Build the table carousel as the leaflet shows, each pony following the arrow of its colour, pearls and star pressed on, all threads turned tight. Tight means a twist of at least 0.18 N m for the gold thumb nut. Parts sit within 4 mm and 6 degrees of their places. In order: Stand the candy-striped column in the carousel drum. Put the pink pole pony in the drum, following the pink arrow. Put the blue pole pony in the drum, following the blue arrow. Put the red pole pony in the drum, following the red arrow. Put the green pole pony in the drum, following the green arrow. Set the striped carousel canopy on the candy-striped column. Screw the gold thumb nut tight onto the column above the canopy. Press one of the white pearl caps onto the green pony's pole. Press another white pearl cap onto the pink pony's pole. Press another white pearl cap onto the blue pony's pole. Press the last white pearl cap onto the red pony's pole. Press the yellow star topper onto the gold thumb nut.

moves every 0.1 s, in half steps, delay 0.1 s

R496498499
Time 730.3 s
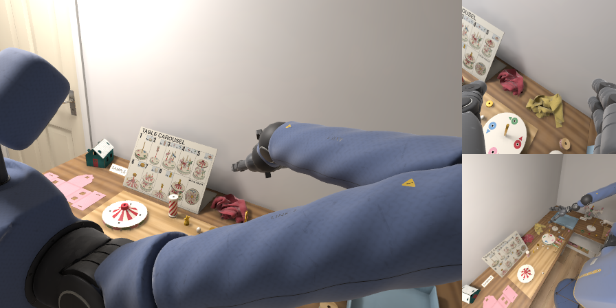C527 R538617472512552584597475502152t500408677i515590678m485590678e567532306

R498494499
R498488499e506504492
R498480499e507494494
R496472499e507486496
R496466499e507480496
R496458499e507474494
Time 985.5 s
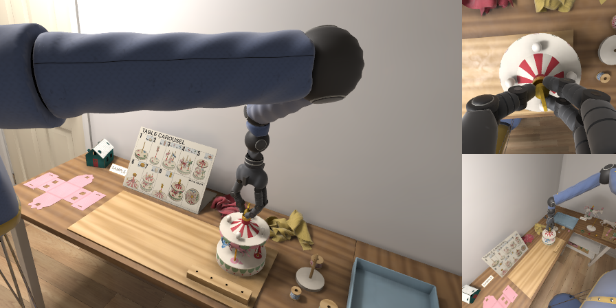C527 R530663473500600500581500441007t500485676i515515678m485514678e537521379

hold
hold
hold
R496498501499500498500t500517492i500487494m500487494
R496498501498502494500t500527486i500479490m500478490
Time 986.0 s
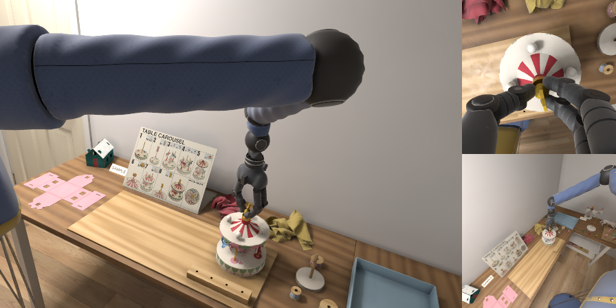C527 R530663473500600500576500434007t500485676i515515678m485514678e537522378

R496496501496500495500t500531482i500476488m500475488
R496496501496500495500
R496496501498500494500i500476489m500475488
R498498499498500494500t500529484
Re497494511
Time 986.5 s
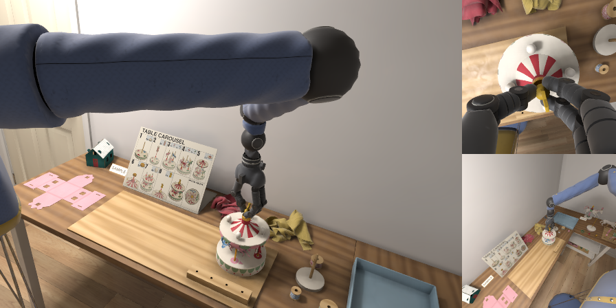C527 R530663473505600498575495434004t500487675i515514677m485513678e536521381

hold
R498496499
hold
hold
R498498499499500498500
R496500499497500497500t500532482i500474487m500472486
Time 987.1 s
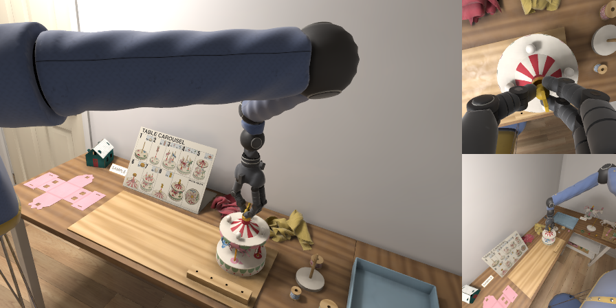C527 R530663473505600498575494434004t500487675i515513677m485513678e536520383

R496500499496500495500e500516508
R496502501i500473487e502526506
R498506499499500496500t500528485i500477489m500475488e502528501
R498508499t500523489i500481492m500480491e503528497
R498512499t500526486i500479490m500477489
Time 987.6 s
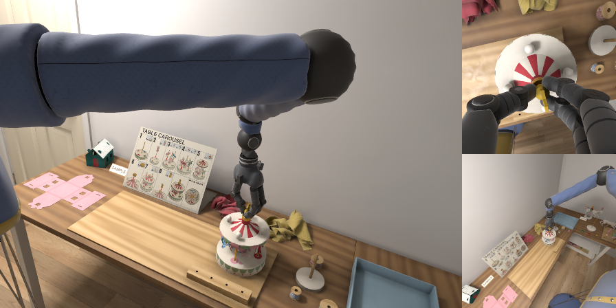C527 R530663473509600496575490434004t500487675i515514677m485513677e536524384

R498518499t500529484i500476488m500475488
Rt500532481i500473486m500472486
Rt500533480i500474487m500473487
hold
hold
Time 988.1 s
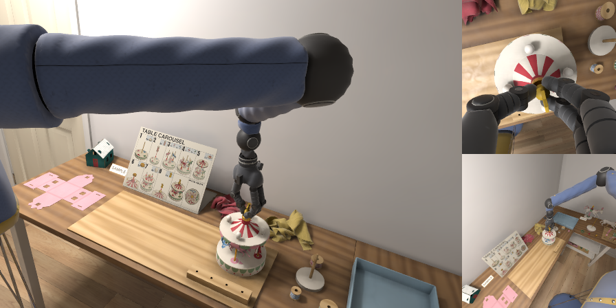C527 R530664473509599495575490434003t500487675i515513677m485513677e536525384

R498520499
R498524499
R498528499
R498532499
hold
hold
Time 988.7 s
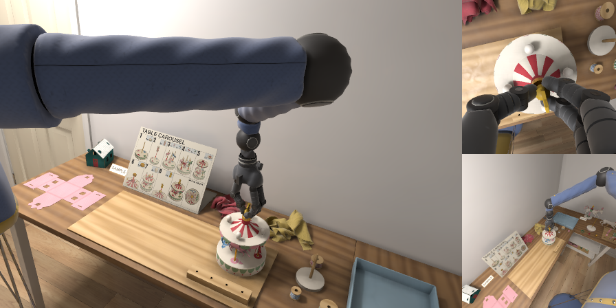C527 R530664473510599495575489434003t500487674i515513676m485514676e536525385

R498518499t500528485i500478490m500476490
R498508499t500523489i500482493m500480493
R498500499t500518492i500486495m500484495
R498494499t500513495i500490497m500488497
R498490499t500507497i500494498m500492498
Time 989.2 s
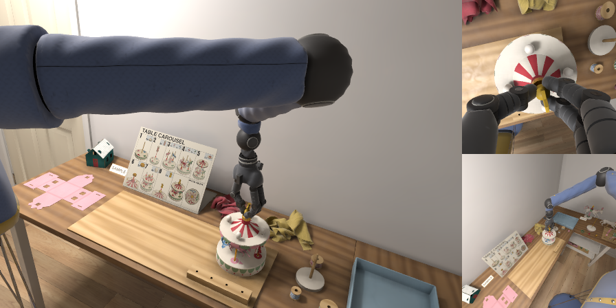C527 R530664473509599495575490434004t500487675i515514677m485514677e536525384

R498488499t500503499i500497499m500496499
R496488499t500500501i500501500m500499500
hold
Rt500501500
hold
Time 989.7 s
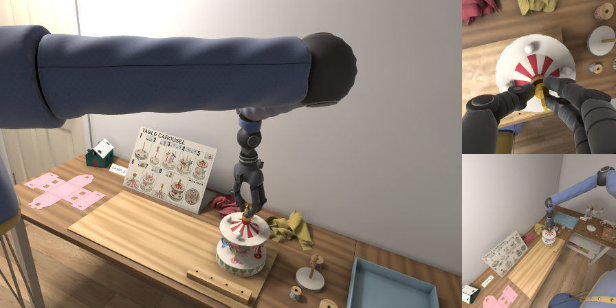C527 R530662473509600496575490434009t500484677i515516678m485514678e536524383

hold
R498498499501500502500
R498500499501502504500
R498502499501502504500
R500502500503502503500
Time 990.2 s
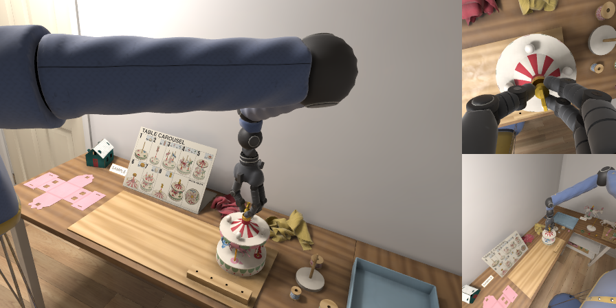C527 R530662473507600496575492434009t500484677i515516678m485515678e537524382

R500500500503502503500
R498500499501502504500i500499500
R496498501501502504500t500501500m500499500
R496498501t500499500i500501500m500501500
Rt500498500i500502500m500502500
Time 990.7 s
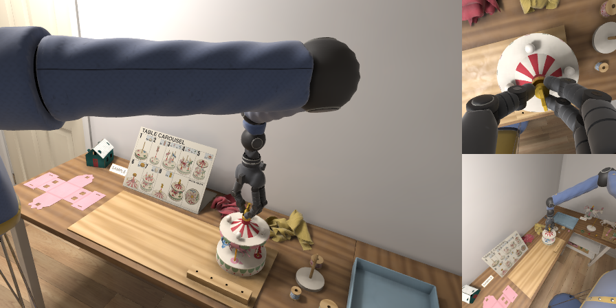C527 R530663473504600498573496432009t500483677i515516678m485515678e537525380

Rt500496500i500504500m500504500
Rt500495500i500505500m500505500
Rt500489500i500511500m500514500
Ri500508500m500514500
Ri500505500m500508500
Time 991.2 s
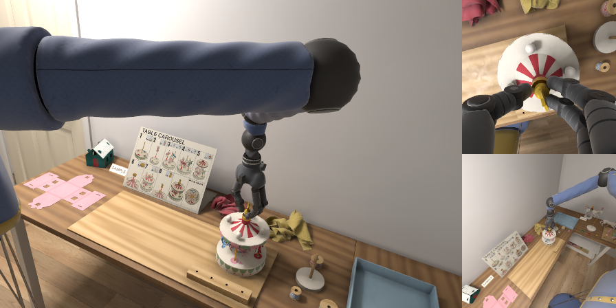C527 R530663473504600498573496432023t500477677i515523678m485521678e537525380

Rm500501500
hold
hold
R498494499500484500500t500506500i500495500m500495500
R498490499500466500500m500495500
R498488499500454500500i500495500m500495500
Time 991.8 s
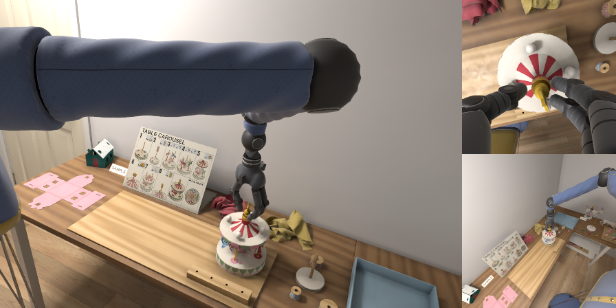C527 R530663473504600498576496435032t500472677i515527678m485527678e537525380

R495488497500450500500t500504499
R495490497500454500500t500501500e498484501
R495490497500464500500t500505500i500496500m500496500
R498492499500480500500t500505500i500495500m500495500
Rt500506500i500495500m500495500
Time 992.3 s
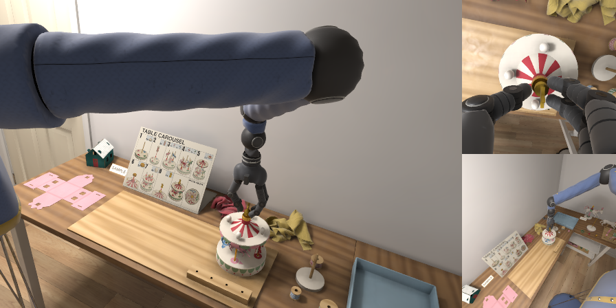C527 R530661472504600500596496472018t500480677i515520678m485520678e537520379

Rt500506500i500495500m500495500
R496498501t500505500i500495500m500495500
Rt500500499i500499500m500495500
Rt500503498i500498499m500498499
Rt500506497i500496498m500497498
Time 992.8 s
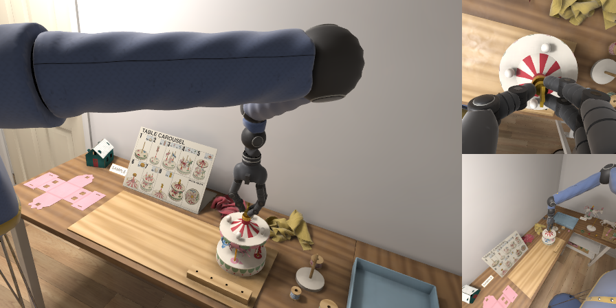C527 R530661472504600500596496473009t500484677i515516679m485516679e537520379

Rt500509497i500495498m500496498
Rt500507498
Rt500505499i500497499m500497499
R498498499499510498500m500496499
R498498501499520498500
R498498501500522500500t500505498
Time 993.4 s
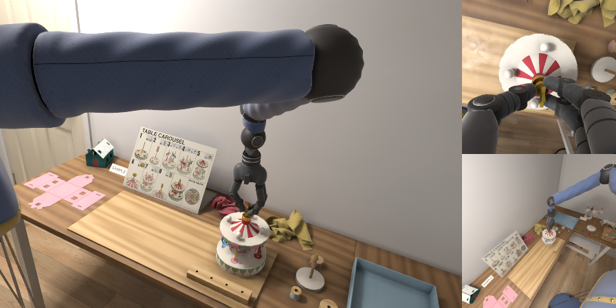C527 R530661472505600499595495468008t500485677i515515678m485516678e537520379

R498498501500520500500
R498498501502514499500m500496498
hold
hold
R498498499500496500500
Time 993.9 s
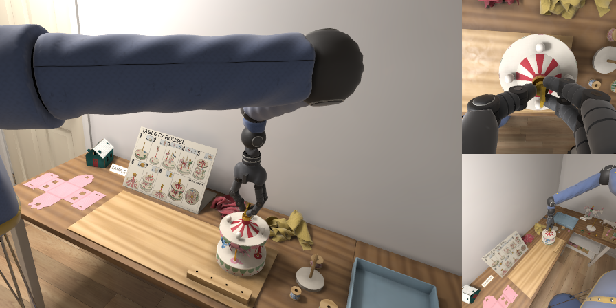C527 R530661473504600499590496457008t500485677i515515678m485516678e537522379

R498500499
R498504499500496500500
R498508499
R498510499
R498512499
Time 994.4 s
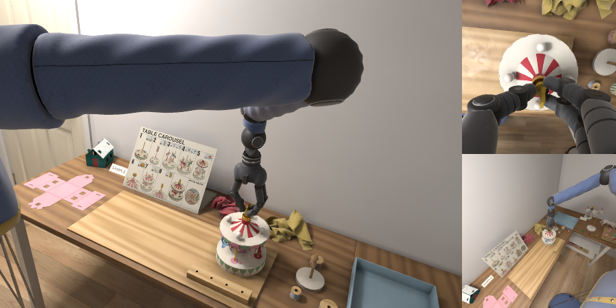C527 R530661473504600500591496459008t500485676i515515678m485516678e537522379

R498512499t500505498i500496499
R498512499
Rt500507498i500495499m500494499
hold
Rt500509497i500494498m500493498
hold
R498512499t500510496i500493498m500492498
R498514499
R498518499t500512495i500492497m500491497
R498522499
R498526499
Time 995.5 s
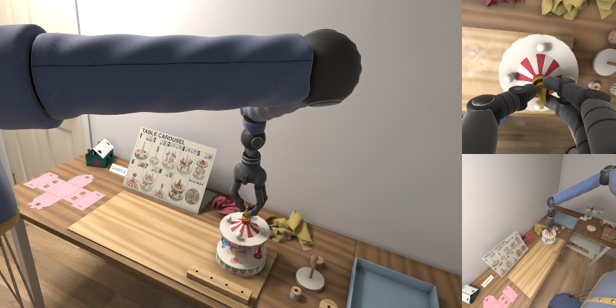C527 R530662473505600500591496459007t500486676i515515677m485516677e537523379

R498528499t500513495i500490497m500489497
R498528499
Rt500515494m500488496
Ri500489496m500487496
hold
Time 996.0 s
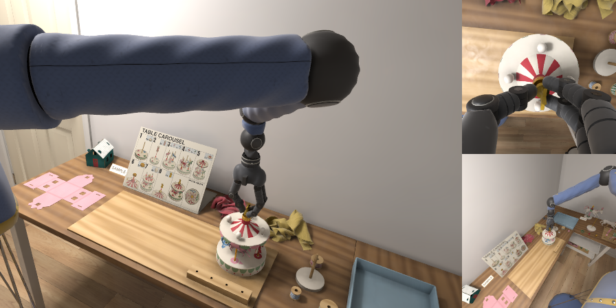C527 R530662473505600500591496459007t500486675i515514677m485516677e537523380

Rt500517493i500488496m500485496
R499516496500500500500
R499514498
R499506498t500519492i500488496m500485495
R499498498t500513495i500491497m500489497
Rt500504499i500497499m500497499
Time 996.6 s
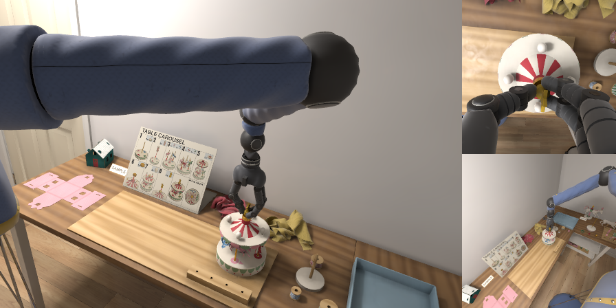C527 R530663473504600499591495459005t500486675i515512677m485516677e537524380

Rt500499500i500501500m500501500
Rt500498499i500502499m500502499
Rt500498499i500504499m500503499
Rt500496500i500506500m500504500
Rt500490500i500512501m500510501
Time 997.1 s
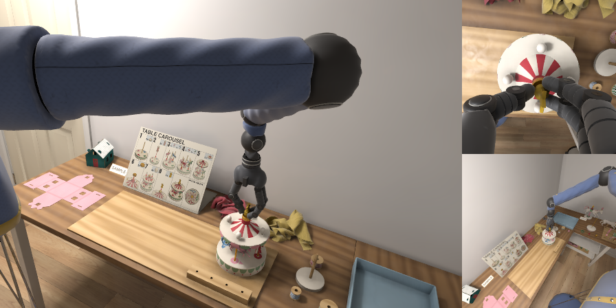C527 R530663473504600499591496459012t500482675i515515676m485519677e537523380

R496496499t500489501i500511502m500511502
Rt500494501i500506501m500504501
Ri500502501
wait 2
R496496499
R496482499
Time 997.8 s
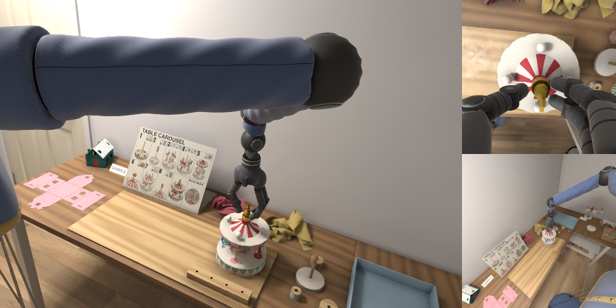C527 R530663473504600499591496459030t500473677i515526678m485526678e537523379

R498466499
R498454501e498476499
R498452501
R500456500501502502500
R505464494500506506500
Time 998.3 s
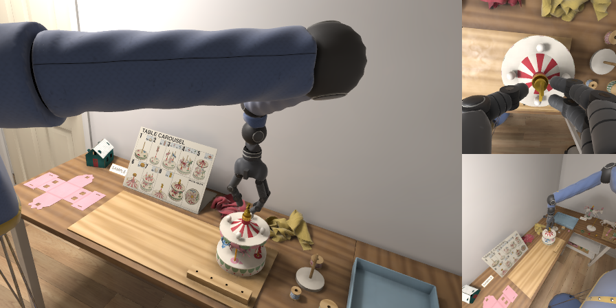C527 R530655473505600500591496459030t500473677i515526678m485526678e537518378

R510470493500508506500
R512478492502506506500
R509486495
hold
hold
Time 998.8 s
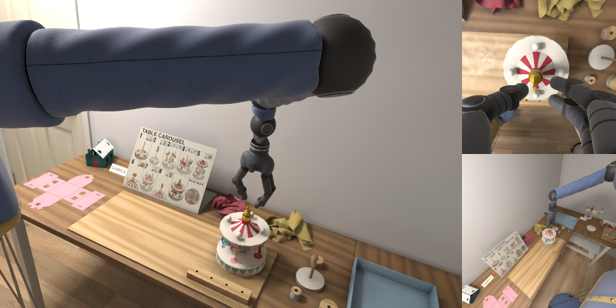C527 R533649471500600501589500455030t500473677i515526678m485526678e537516373

Rt500504500i500496500m500496500
Rt500505500i500495500m500495500
Rt500505500i500495500m500495500
Rt500505500i500495500m500495500
Rt500505500i500495500m500495500
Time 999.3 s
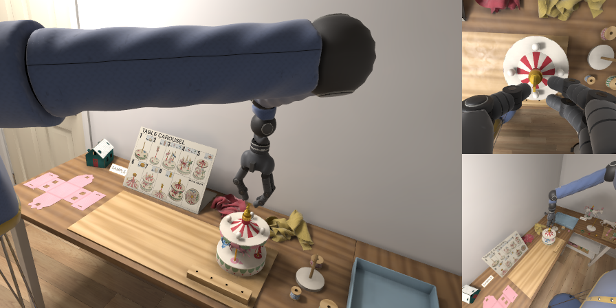C527 R533649471500600500589500455020t500478677i515521678m485521678e537516373

Rt500505500i500495500m500495500
Rt500505500i500495500m500495500
Rt500505500i500495500m500495500
Rt500505500i500495500m500495500
Rt500505500i500495500m500495500
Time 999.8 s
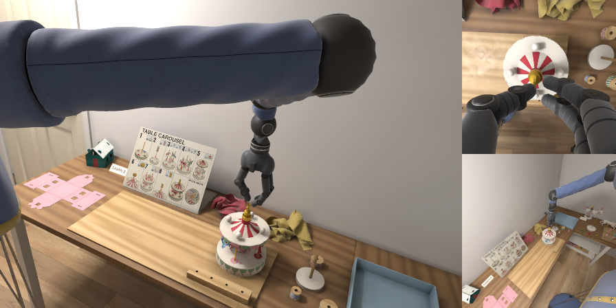C527 R533649471500600500589500455007t500485677i515514678m485514678e537516373

Rt500505500i500495500m500495500
Rt500501500i500499500m500499500
Rt500509496i500492497m500493497
Rt500521489i500483492m500483492
Rt500531480i500474486m500475486
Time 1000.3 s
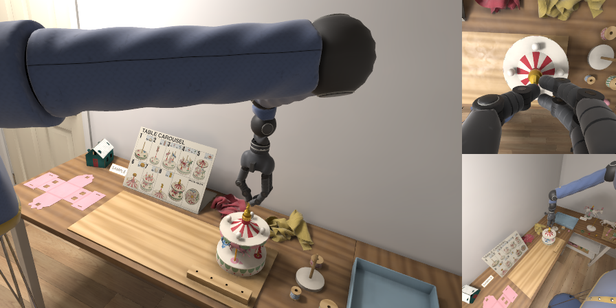C527 R533649471500600500589500455000t500492676i515508678m485508678e537516373

Rt500525485i500480489m500480490
Rt500518489i500485492m500486493
R496498499t500512493i500490495m500490496
R494500502t500506496i500495497m500495498
R490504503t500501499i500499500m500499500
R490506503t500496501i500503501m500504501
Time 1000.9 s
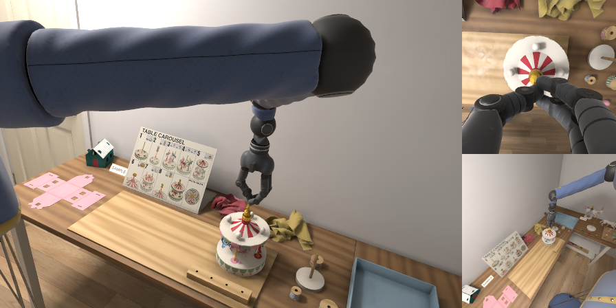C527 R532649471500600500589500455000t500495674i515505676m485505676e537516373

R492506500i500503501
R496504499t500497501m500503501
hold
Rt500505498i500496499m500496499
Rt500519490i500485493m500484493
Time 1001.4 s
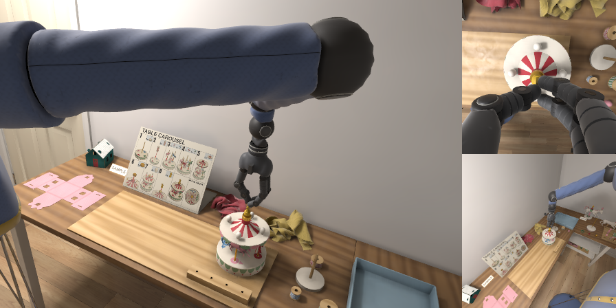C527 R532651472500600500589500455000t500492675i515508677m485508677e537517374

R498496501t500530480i500475486m500475486
R500494500t500525484i500480489m500480489
R502494499t500519489i500486493m500486493
R505494496t500513493i500491496m500491496
R505496496t500508496i500495498m500496498
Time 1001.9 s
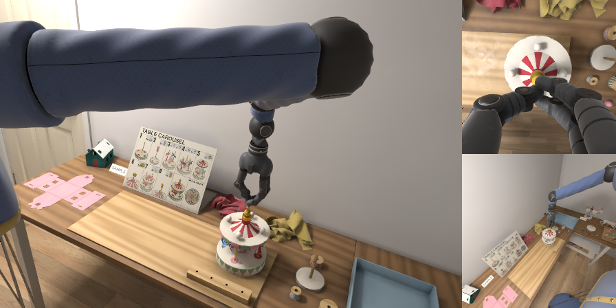C527 R532651472500600500590500455000t500495673i515503676m485504676e537517374

Rt500503498i500500499m500500499
R501498498t500497500i500504501m500505501
Rt500496501i500505502m500505502
Rt500503499i500499500m500499500
Rt500518490i500487493m500486493
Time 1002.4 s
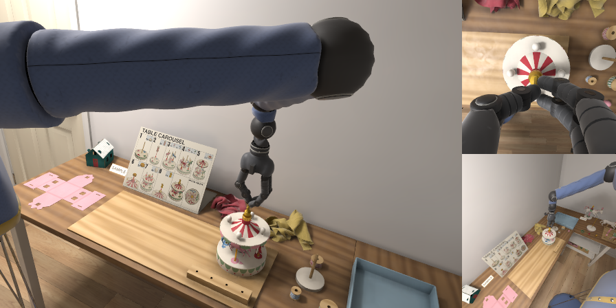C527 R533651471500600500589500455000t500491674i515508677m485508677e537517373

R498496499t500531480i500476486m500476486
R501496498t500532479i500477487m500478487
R503498497t500528482i500481490m500482490
R501502498t500522486i500486492m500486493
R501504496t500516490i500490495m500491495
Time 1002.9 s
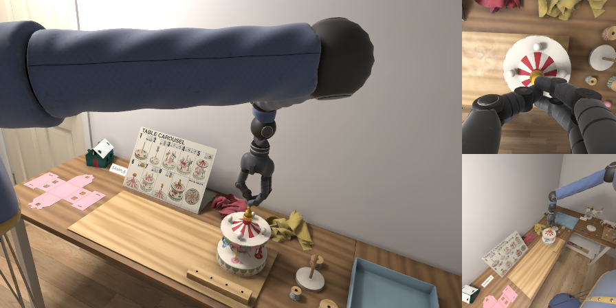C527 R533651472500600501590501455000t500495673i515502675m485502674e537518373

R501506496t500511493i500495497m500495497
Rt500506497i500499500m500499500
R501504498t500501500i500504502m500504502
Rt500512493i500494497m500495497
Rt500524483i500484490m500484490
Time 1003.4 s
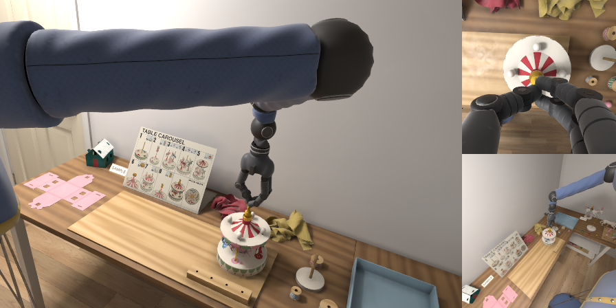C527 R533651471499600501590501455000t500493673i515504676m485504675e538518373

Rt500528480i500481488m500481488
R499504498t500526481m500483490
R498502499t500520486i500487493m500487493
R498502499t500482505i500511506m500512506
R498502499t500482505m500511506
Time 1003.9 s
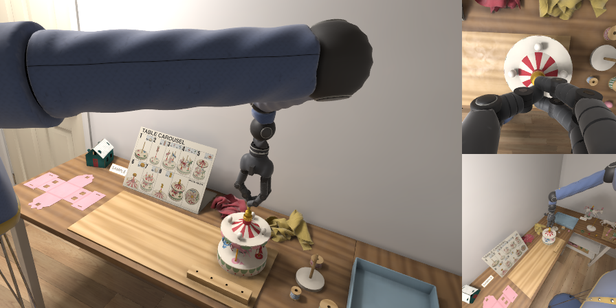C527 R532652472500600501590501455000t500495671i515502674m485503673e537518373

Rt500482505
Rt500500499i500497497m500497498
R495496504t500512495i500492495m500493495
Rt500513495i500492495m500492495
Rt500506499i500496499m500497499
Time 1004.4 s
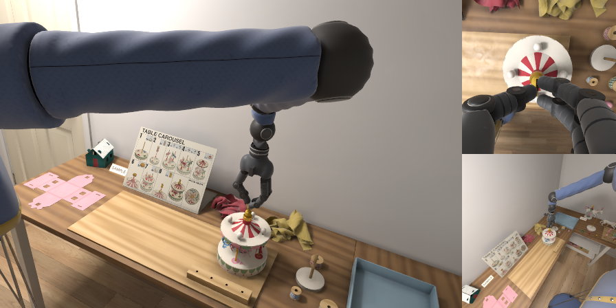C527 R532653472500600500589500455000t500489671i515505674m485506674e537518374

Rt500499502i500501501m500501501
Rt500495504i500504503m500505503
R498498499t500495503i500504502m500504502
hold
Rt500499501i500501500
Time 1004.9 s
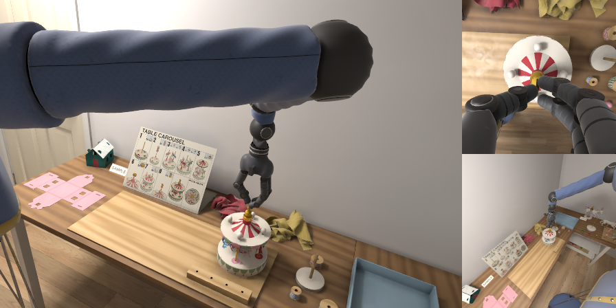C527 R532652472500600500589500455000t500486674i515508677m485509677e537518374

Rm500499500
Ri500499500
hold
Rt500501500i500499500
Ri500499500
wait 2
Rt500492503i500511504m500511504
Rt500462508i500544508m500537508
Rt500426500i500581498m500574500
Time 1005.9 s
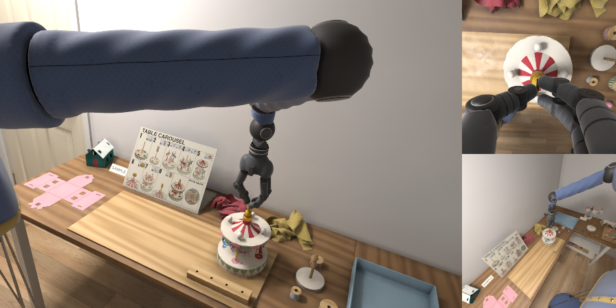C527 R532653472500600500589500455002t500485675i515509678m485510678e537518374

Rt500413482i500591482m500590483
Rt500439479i500561481
Rt500466481i500530486m500533486
Rt500485489i500517489m500518488
Rt500493494m500511493
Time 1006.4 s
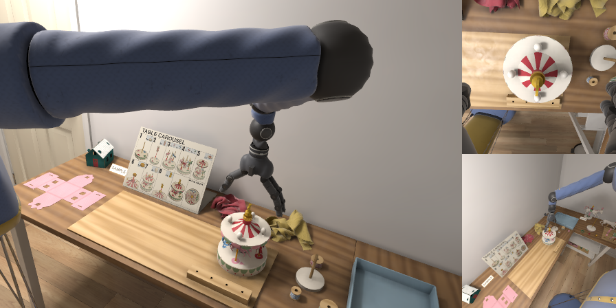C527 R532653472500600500589500455152t500388663i515608667m485608667e537518374

Rm500507495
Ri500502498
R498498499
R498512499
R496528499
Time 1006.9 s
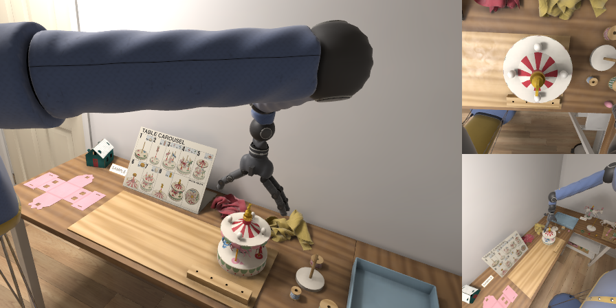C527 R532653472500600500589500455152t500381656i515618660m485618660e537518374

R496542499
R496550499
R496554499e499530519
R494552500
R495552497
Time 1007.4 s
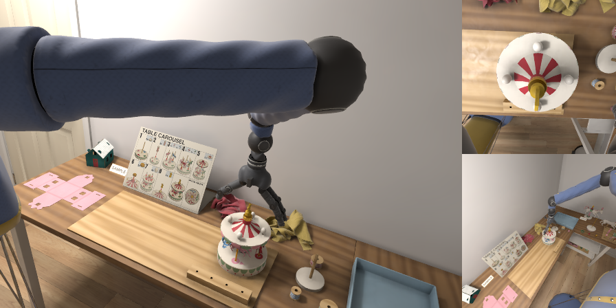C527 R532665472500600500589500455152t500381656i515618660m485618660e538525377

R497552497
R497544497
R496532499
R496520499
R498508501
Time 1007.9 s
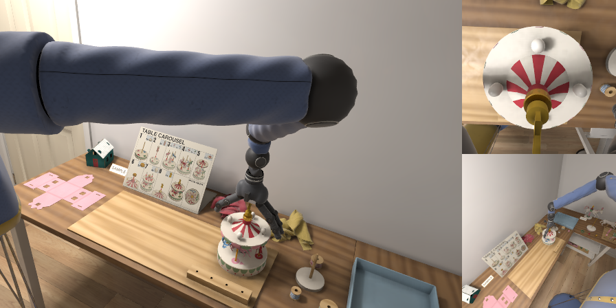C527 R532677471500600500589500455152t500381656i515618660m485618660e537532380

R498500501
hold
hold
R496502501
R496508501
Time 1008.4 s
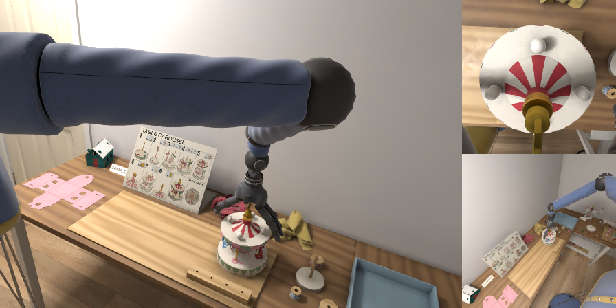C527 R532679471500600500589500455152t500381656i515618660m485618660e537533380

R498510499
R498510499
R496510499
R496508499
hold
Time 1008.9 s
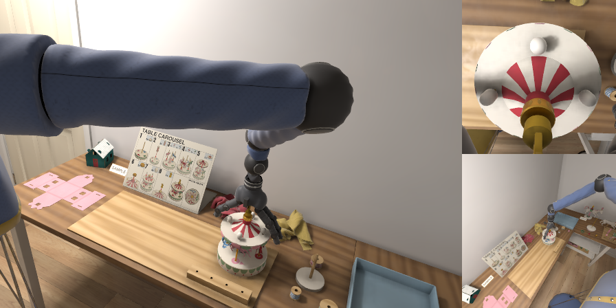C527 R532682472500600500589500455152t500381656i515618660m485618660e537535381

hold
R498510501
R498518499
R498522499
R497528497
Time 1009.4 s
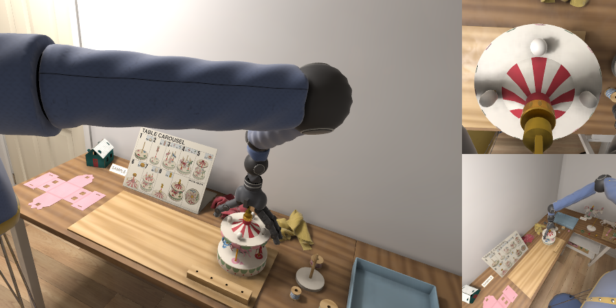C527 R532683472500600501589501455152t500381656i515618660m485618660e537535381

hold
hold
R496516495
R496502495
R497486497
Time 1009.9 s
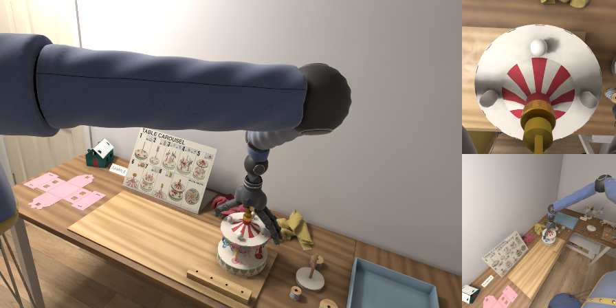C527 R532682472500600501589501455152t500381656i515618660m485618660e537536381

R495470497t500504504i500495503m500495503
R494450500t500512511i500487509m500487509e501470496
R492436502i500487508m500487508
R492434502t500513510i500490507m500490507
R492438502t500514509i500488508m500489507
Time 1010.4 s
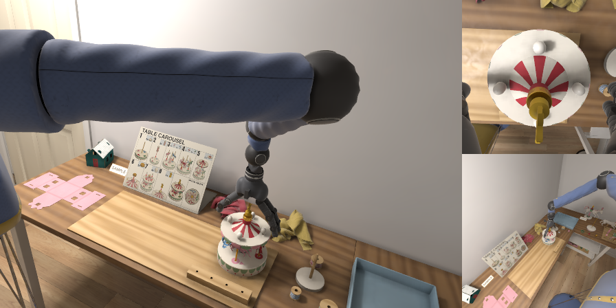C527 R531671472500600501589500455152t500394668i515605669m485606669e538528378

R497446503t500513508i500488508m500488508
R497456503t500511506i500487507m500488507
R497474503t500509503i500487504m500488505
Rt500508501i500489502m500488502
Ri500489501m500489501
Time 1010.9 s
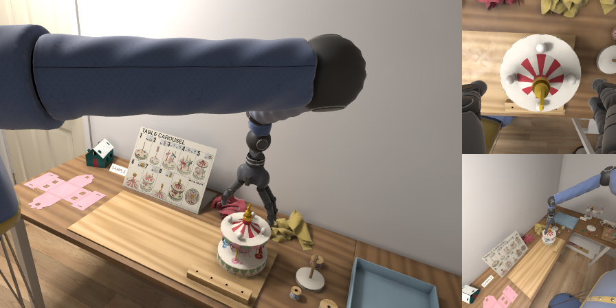C527 R531662473500600501589500455152t500412677i515586678m485587678e538523377

Ri500488500m500488500
Rt500505500i500488500m500488500
Rt500510500i500489500m500488500
Rt500511500i500488500m500488500
Rt500509500i500488500m500488500
